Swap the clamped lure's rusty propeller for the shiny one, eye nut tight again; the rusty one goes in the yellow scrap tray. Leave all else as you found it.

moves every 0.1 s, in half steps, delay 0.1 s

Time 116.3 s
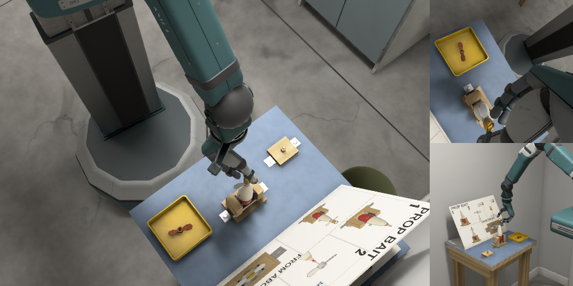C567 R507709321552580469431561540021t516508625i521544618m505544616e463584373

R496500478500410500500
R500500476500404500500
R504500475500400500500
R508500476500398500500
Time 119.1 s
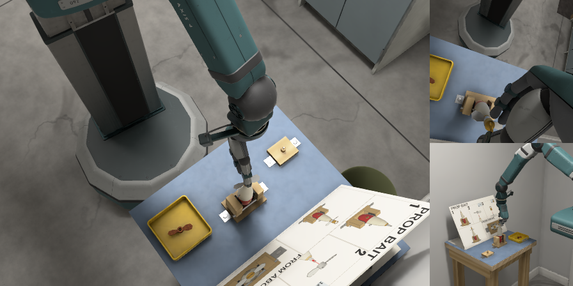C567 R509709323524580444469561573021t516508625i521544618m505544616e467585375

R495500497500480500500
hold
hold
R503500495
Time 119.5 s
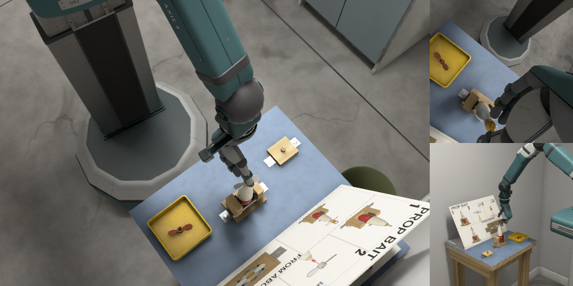C567 R508709322532580449457560567021t516508625i521544618m505544616e466584375

R506498489
R508500486
R510500486
R510500486
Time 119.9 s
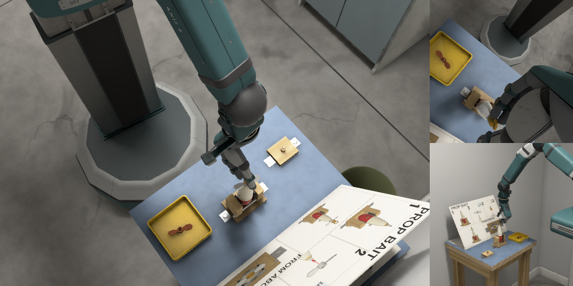C567 R510709320532580449457560567021t516508625i521544618m505544616e467586374

R512498488500504500500i499499500
R509500494500524500500
R509500496500548500500m499499500
R512502498500572500500m499497499
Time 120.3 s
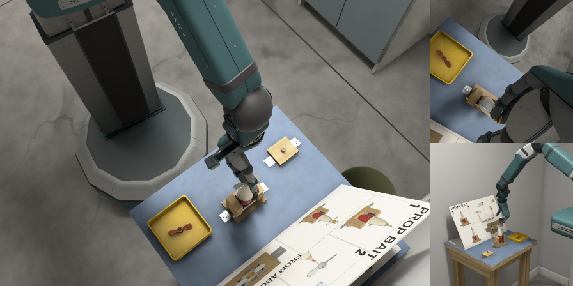C567 R511709319526580446466560572022t516508625i520543618m505546616e468587373

R512502498500590500500i501499499m500496499
R511502496498600498500m501496499
R511502494498604498500m501496499
R511502492500604500500m501495499
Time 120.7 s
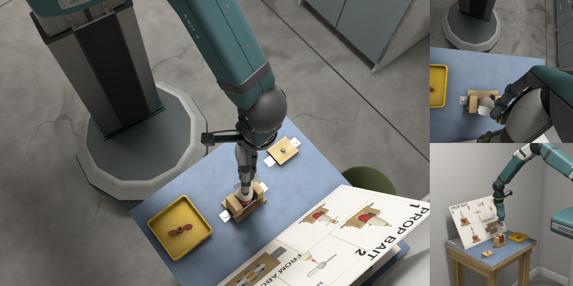C567 R511709320487580441518560578021t516508625i521542617m504545616e471591373

R508502488500606500500i500501501
R504502489500608500500
R503500493500608500500i499501501m501500500
R503500495500606500500m500504501
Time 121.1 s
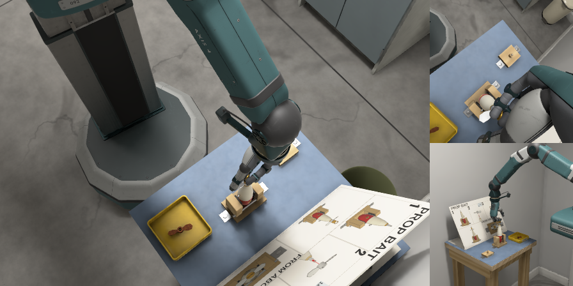C567 R511709319448580469568560542019t516508625i521543618m505541615e472596370

R503500493498608498500m501507501
R501500494498608498500m500508501
R501500492500608500500i500500499m499507501
R499500492500610500500m499504501
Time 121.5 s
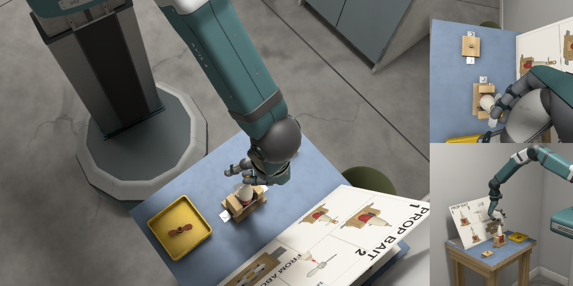C567 R512709320442580516577560479023t516508625i520544618m505548616e471598367

R496502491500610500500i500499498m499500502
R495502493500608500500i501499499m499495502
R495500493500608500500m501491500
R493500495498608498500i501499501m501490499
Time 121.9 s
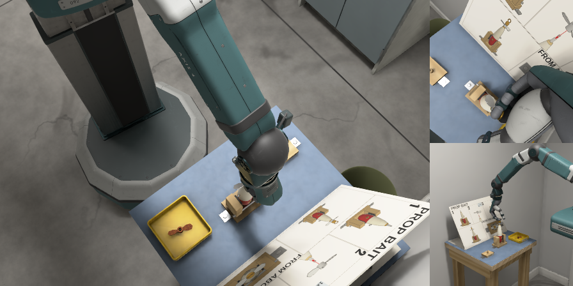C567 R512709320471580553537561430021t516508625i521543617m504545617e468597365

R493500497500608500500i500500502m501495498
R494500499500606500500i499501503m500500497
R494500499500604500500i499502502m501508500
R492500501500604500500m501510501
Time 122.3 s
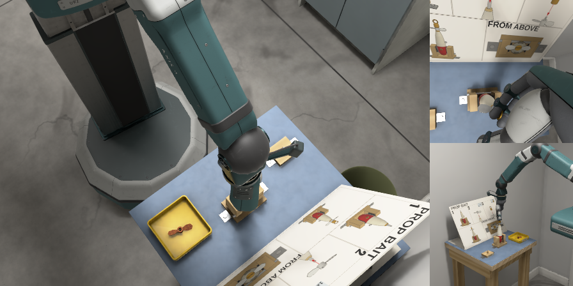C567 R513710319519580557475560424019t516508625i520543619m505540615e465593366

R492498503500602500500i499502499m500510501
R492500503500602500500i499503499m499509501
R493500505500600500500i500503499m498504502
R495502507500600500500i501501498m499499504
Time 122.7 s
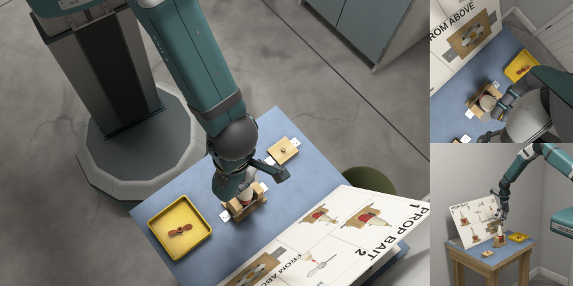C567 R513709318553580528430560463025t516508625i519545618m505550614e464588369

R497502507500598500500i501499499m500490500
R499502506500598500500i501497499m501490499
R499502508502594500500i500495501m500491498
R501498506500582500500i499494500
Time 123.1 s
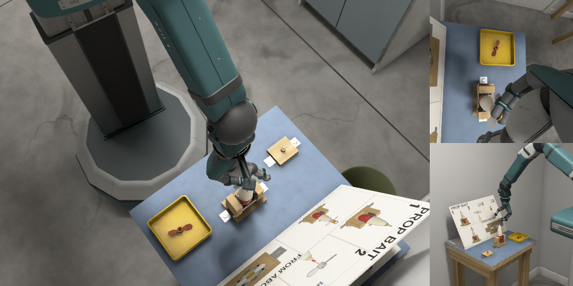C567 R512710318559580485423561520020t516508625i521543616m505542616e465586372

R501498504500566500500i499495500m500499499
R493500507500538500500i500499500m499504499
R486500513i501503501m498510501
R481498516500502502500i502508501m498510500
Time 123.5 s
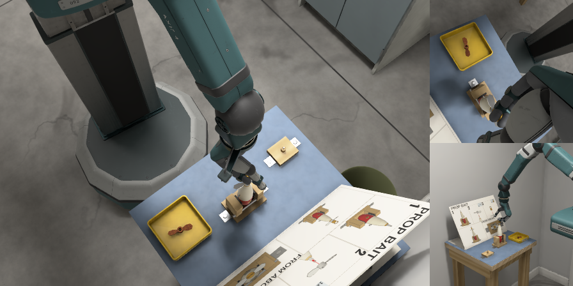C567 R511710319549579463436561548017t516508625i520538617m505540615e466586373

R479500516i501509502m500505501
R488500510500500500500i500509501m501498501
R496500503500500500500i499501500
Ri499496499m501497500
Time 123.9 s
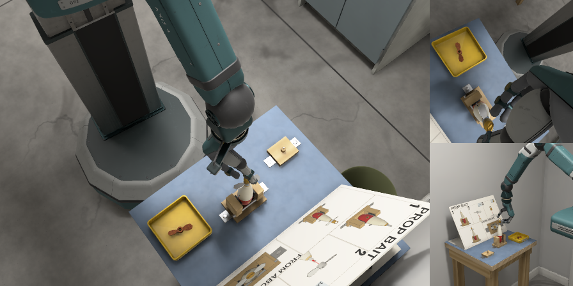C567 R507709322548580463437561548025t516508625i521549619m504547616e464584374

hold
R500500498500496500500m500499500
R497500492500476500500i500498500
R496500487500450500500
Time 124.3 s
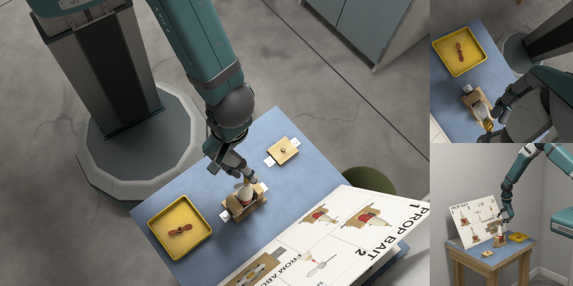C567 R507710321549580465435560546022t516508625i520544618m505545616e464584373

R494500481500426500500
R496500476500410500500
R500500476500404500500
R504500475500400500500
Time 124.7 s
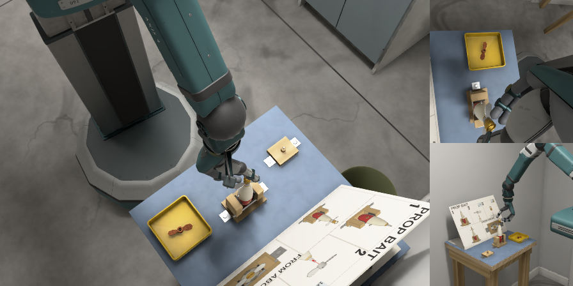C567 R507709318560580498420560503021t516508625i520543618m505545616e462586370

R508500476500398500500
R514500477500396500500
R519500480500396500500
R522500486500394498500
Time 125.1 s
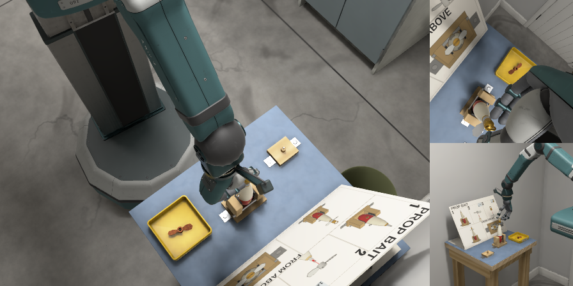C567 R509710315545580540440560447021t516508625i520543618m505545616e462592365

R525500489498390498500
R528500495498388498500
R529500501500386500500
R530500507500386500500
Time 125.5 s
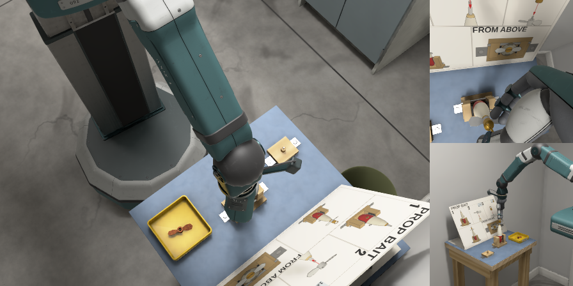C567 R512710314501580560499560420021t516508625i520543618m505545616e467599363

R527500513500384500500
R524498518500382500500
R518500523500382500500
R513500526500382500500
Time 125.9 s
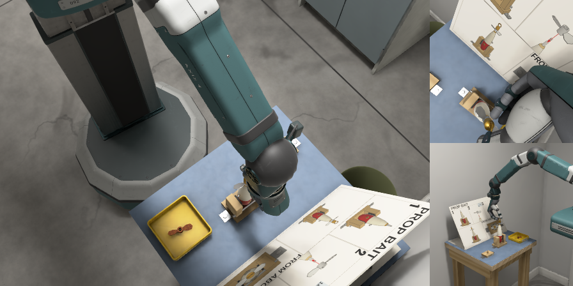C567 R516709316454580539561560448021t516508625i520543618m505545616e472603365

R507500529500384500500
R501498528500384500500
R493500528500384500500
R489500526500386500500
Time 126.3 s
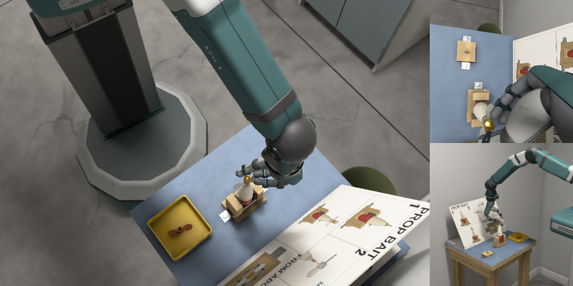C567 R517710320441580490579560514021t516508625i520543618m505545616e475598370

R482500524500388500500
R479498520500390500500
R476498515500392502500
R473500509500394502500
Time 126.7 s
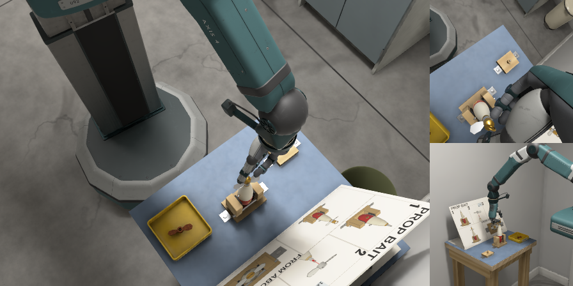C567 R514709323468580449543560567021t516508625i520543618m505545616e473591375

R472500503500396502500
R473500499500398500500
R474500491500400500500
R473500487500408502500
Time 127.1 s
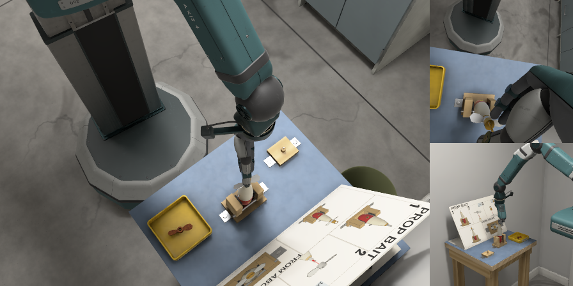C567 R510710324513580441483561578021t516508625i520543618m505545616e468585375

R484500491500444500500
R495500497500480500500
hold
hold
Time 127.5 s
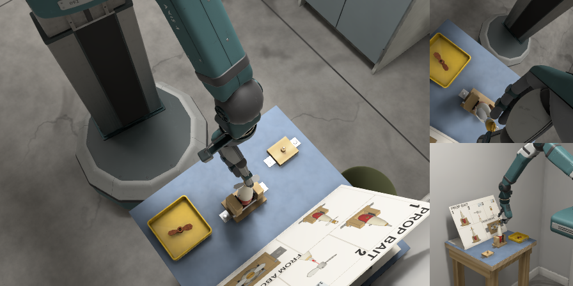C567 R508710322533580449457560567021t516508625i520543618m505545616e466584375

R503500495
R506500489
R508500486
R510500486500502500500
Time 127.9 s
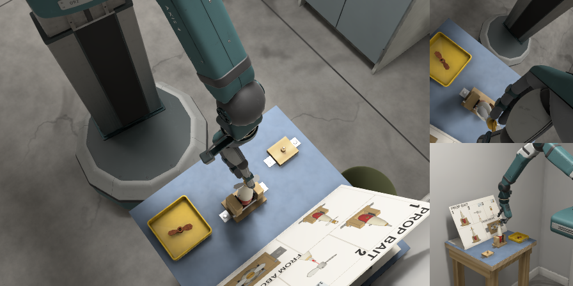C567 R509709321532580449457560567021t516508625i520543618m505545616e467586374

R512500488
R514498489500504500500
R511500494500522500500i500501499
R511502496500546500500
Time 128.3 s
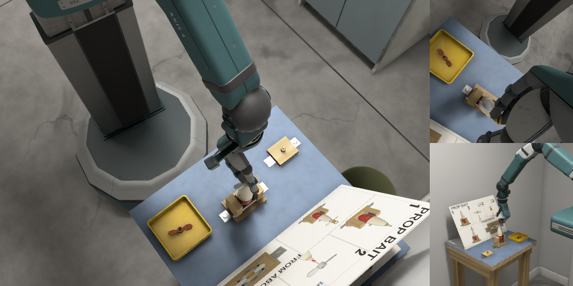C567 R511709319530580448460560569022t516508625i520543618m505546616e468587373

R512502498500566500500i501500499m501497499
R511502496500582498500m501496499
R511502494498590498500i500499501m500495499
R509502492500590500500m499493499
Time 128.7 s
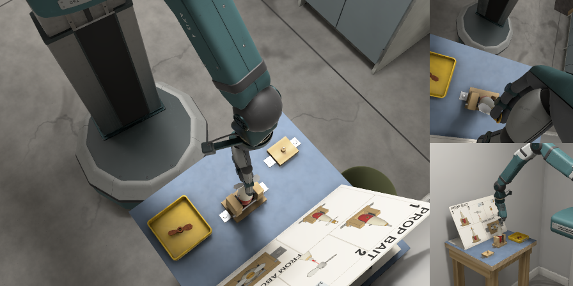C567 R511709320500580440499560580022t516508625i521543617m506546616e470590373

R506502491500592500500i499499502m498492498
R506502489500594498500m499492497
R506502487500594498500i499500500m500493496
R501502486500594500500i500500498m500494495
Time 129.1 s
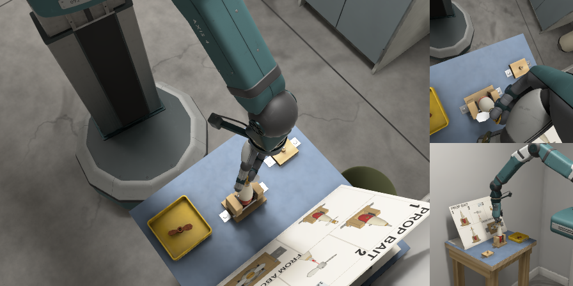C567 R512709320462580453550560562020t516508625i520543619m505544617e472594372

R499502484500596500500i500503499m500495495
R500502488500596500500i501504499m500500496
R503500495498596498500i501503499m499506500
R503500493498596498500i501501500m500505503
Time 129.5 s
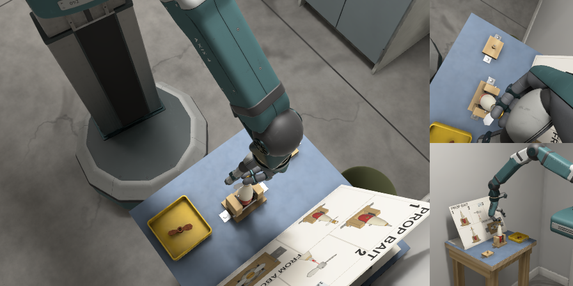C567 R511710319441580490578560515020t516508625i520545617m505540611e472597368

R502500491500596500500i501499501m499507507
R501500492500596500500i499495500m500505507
R499500494500590500500i498492499
R497500494500582500500i499492498m500499500
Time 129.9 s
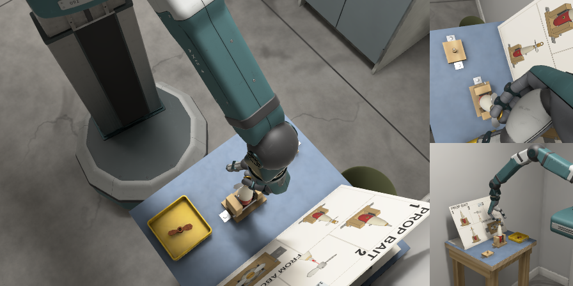C567 R512709319448580531569560459022t516508625i521543618m505546618e470598366

R497502496500570500500i499494499m500498498
R497502496500560500500i500501500m500496496
R496502499500550500500i500509503m500495495
R496500499500544500500i500509502m501494494
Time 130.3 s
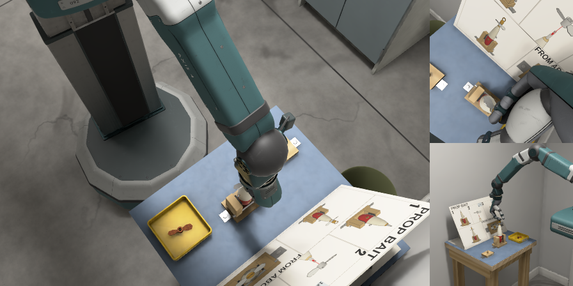C567 R512710319469580552540560431018t516508625i520535615m504546617e468597365

R498500498500538500500i500509502m500492493
R500502500500532500500i501511504m500490492
R500502500500520500500i502515508m501489491
R500502502500502500500i503517511m501487490
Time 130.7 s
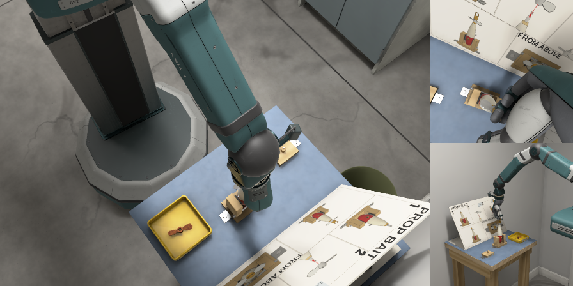C567 R512709319484580558521560423018t516508625i520535611m505546617e467596365

R503502504500468500500i504517510m501487490
R505504505500436500500i504517510
R503508504500420502500i502516508m500502502
R503502504500422500500i498504503m499514511
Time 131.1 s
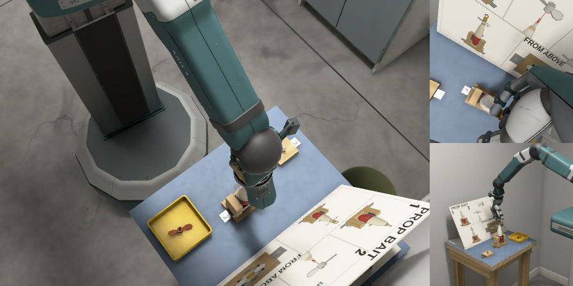C567 R513709319468580550543560432019t516508625i523550620m506533607e469597366

R499502504500450500500i497498501m499516512
R498506500i497489497m500517512
R499510496i498485494m501517511
R501510494i499482490m501517511
